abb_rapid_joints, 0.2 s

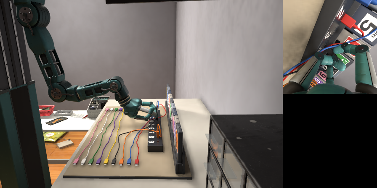R joints -7 7 97 2 -78 -4, 597 73 55, 90 17 -40, 40 8 91, 27, tips 0 29 107, 16 9 136, -15 9 136. Torso joints 731. Base. Camera 759 -858 436, -23 93 -27, 97 24 -3
MoveAbsJ [-6.6,7.2,97.4,1.7,-78.5,-4.5], vmax, fine, tool0;
g_MoveTo 26.6;
Set_thumb [0.0,29.4,106.9];
Set_index [15.6,9.0,135.5];
Set_middle [-15.1,8.7,135.7];
Set_torso [730.8];
Set_base [0.0,0.0,0.0];

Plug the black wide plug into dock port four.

MoveAbsJ [-6.4,7.3,97.0,1.8,-78.1,-4.7], vmax, fine, tool0;
g_MoveTo 11.3;
Set_thumb [0.0,29.1,107.4];
Set_index [-8.4,-5.0,112.7];
Set_middle [8.9,-5.3,112.7];
Set_base [-0.1,0.0,0.0];
